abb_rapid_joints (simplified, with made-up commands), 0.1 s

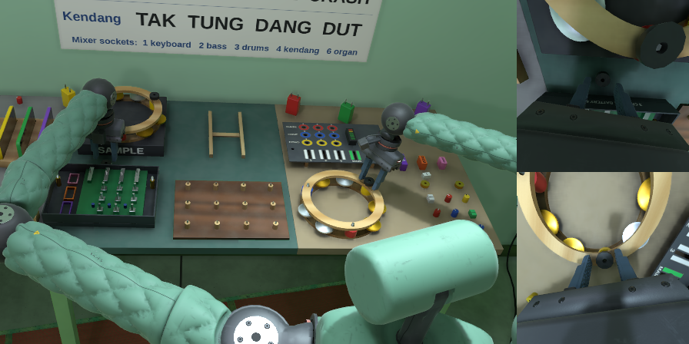R joints 101 31 -101 96 -70 79 107, 776 -32 50, -15 15 -98, 72 70 0, 42. L joints 101 76 -102 85 93 -89 9, 742 723 36, 0 0 -100, 1 -100 0, 42. Torso joints 508. Base. Camera -487 271 1166, 74 1 -67, 10 -99 10
T_ROB_R: MoveAbsJ [100.7,31.4,-101.3,96.1,-70.0,79.4,107.4], v10, fine, tool0;
T_ROB_R: g_MoveTo 42.0;
T_ROB_L: MoveAbsJ [101.2,76.0,-101.6,84.8,92.6,-89.1,9.1], v10, fine, tool0;
T_ROB_L: g_MoveTo 42.0;
Set_torso [507.9];
Set_base [0.0,0.0,0.0];

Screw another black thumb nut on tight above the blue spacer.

T_ROB_L: MoveAbsJ [101.1,76.0,-101.6,84.8,92.6,-88.9,9.6], v10, fine, tool0;
